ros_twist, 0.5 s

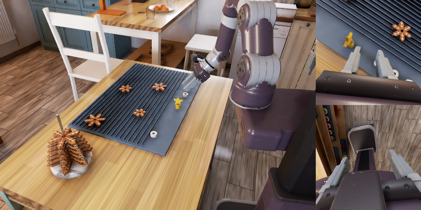R 257 -111 274, 0 0 -100, 0 -100 0, 94. L 366 399 98, -12 63 -77, 98 19 0, 37. Base. Camera -619 405 693, 80 11 -59, 14 -99 1

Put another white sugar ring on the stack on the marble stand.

right_twist: {linear: {x: 0.001, y: -0.001, z: 0.000}, angular: {x: 0.00, y: 0.00, z: 0.00}}
right_gripper: {position: 0.094}
left_twist: {linear: {x: 0.073, y: -0.001, z: -0.082}, angular: {x: -0.04, y: -0.02, z: -0.10}}
left_gripper: {position: 0.037}
cmd_vel: {linear: {x: 0.000, y: 0.000}, angular: {z: 0.000}}
